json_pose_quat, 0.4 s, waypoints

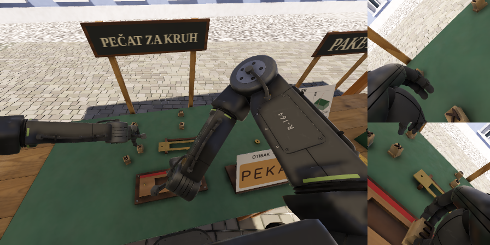R 349 -23 92, 0 0 -100, 100 1 0, 23, tips 13 21 104, 20 56 105, 5 56 105, -9 36 47, -18 35 43. L 546 137 91, 0 0 -100, -100 2 0, 45, tips 13 -10 104, 20 -69 105, 5 -68 106, -8 -33 56, -18 -33 50. Base. Camera 133 -14 610, 68 -13 -73, -19 -98 0
{"right": {"position": [0.349, -0.023, 0.092], "rotation": [0.000, 0.704, 0.710, 0.001], "gripper": 0.023, "thumb": [0.013, 0.021, 0.104], "index": [0.020, 0.056, 0.105], "middle": [0.005, 0.056, 0.105], "ring": [-0.009, 0.036, 0.047], "little": [-0.018, 0.035, 0.043]}, "left": {"position": [0.546, 0.137, 0.091], "rotation": [0.002, -0.700, 0.714, 0.000], "gripper": 0.045, "thumb": [0.013, -0.010, 0.104], "index": [0.020, -0.069, 0.105], "middle": [0.005, -0.068, 0.106], "ring": [-0.008, -0.033, 0.056], "little": [-0.018, -0.033, 0.050]}, "base": [0.000, 0.000, 0.000]}

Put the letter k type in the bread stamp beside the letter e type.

{"right": {"position": [0.351, -0.024, 0.087], "rotation": [0.013, 0.707, 0.707, 0.004], "gripper": 0.008, "thumb": [0.015, 0.040, 0.098], "index": [0.019, 0.046, 0.102], "middle": [0.005, 0.048, 0.102], "ring": [-0.009, 0.035, 0.047]}, "left": {"position": [0.545, 0.136, 0.082], "rotation": [0.002, -0.697, 0.717, 0.000], "gripper": 0.043, "thumb": [0.013, -0.013, 0.104], "index": [0.020, -0.067, 0.105], "middle": [0.005, -0.066, 0.105]}}
